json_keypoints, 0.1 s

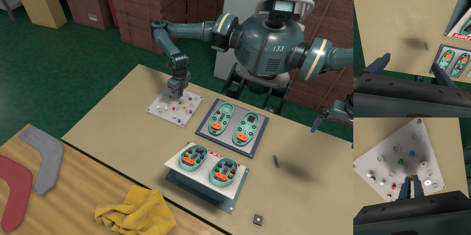R 368 -282 44, 0 0 -100, -97 23 1, 10. L 471 342 271, -1 -1 -100, 0 -100 1, 110. Base. Camera 1094 148 897, -54 -33 -77, -52 86 -1
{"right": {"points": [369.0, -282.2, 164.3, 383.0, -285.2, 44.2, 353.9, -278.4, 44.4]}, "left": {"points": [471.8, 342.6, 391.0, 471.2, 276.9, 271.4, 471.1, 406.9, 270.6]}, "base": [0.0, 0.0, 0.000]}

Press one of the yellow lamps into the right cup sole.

{"right": {"points": [375.1, -246.9, 194.2, 383.7, -248.8, 74.1, 363.7, -245.3, 74.3]}, "left": {"points": [472.0, 342.8, 390.8, 471.3, 277.1, 271.2, 471.3, 407.1, 270.4]}, "base": [0.1, 0.1, 0.000]}
